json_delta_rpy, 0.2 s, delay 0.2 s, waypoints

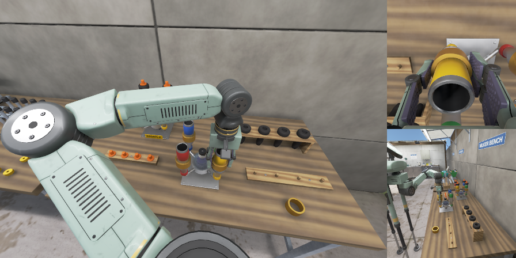R 553 -36 171, 0 0 -100, 0 100 0, 55. Base. Head 8 42. Camera 239 12 593, 74 10 -67, 14 -99 0

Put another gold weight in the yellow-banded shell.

{"arm": {"position": {"x": 0.0, "y": 0.0, "z": -14.0}, "rotation": {"roll": 0.0, "pitch": -0.6, "yaw": 0.4}, "grip": 0.39}, "base": {"forward": 0.5, "left": -0.5, "turn_left": 0.0}}
